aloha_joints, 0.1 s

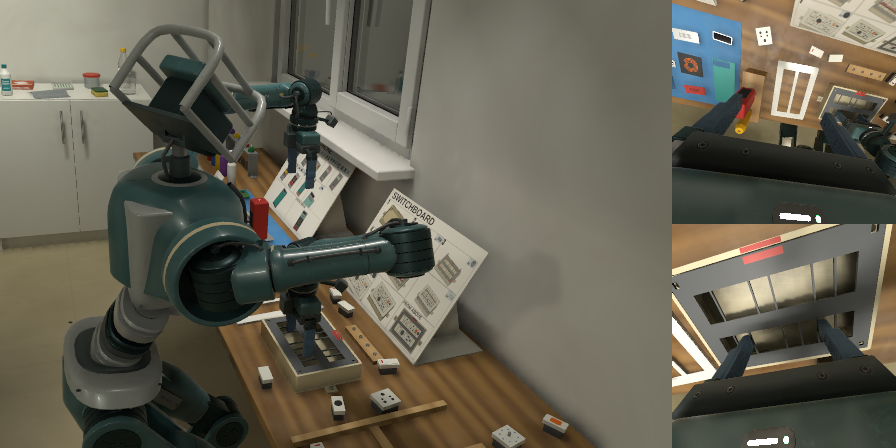R joints 103 20 -116 131 -96 66 110, 274 -52 52, 2 1 -100, 0 -100 -1, 91. L joints 132 56 -102 109 -61 103 -126, 378 250 321, 1 0 -100, 0 -100 0, 110. Torso joints 271. Base. Camera -194 -1115 814, 41 83 -38, 91 -41 9
[2.299, 0.977, -1.784, 1.908, -1.061, 1.805, -2.196, 1.00, 1.795, 0.357, -2.023, 2.289, -1.677, 1.145, 1.915, 0.83, 0.271, 0.000, 0.000, 0.000]

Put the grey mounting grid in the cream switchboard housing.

[2.299, 0.977, -1.784, 1.908, -1.061, 1.805, -2.196, 1.00, 1.791, 0.362, -2.024, 2.289, -1.681, 1.139, 1.912, 0.97, 0.271, 0.000, 0.000, 0.000]
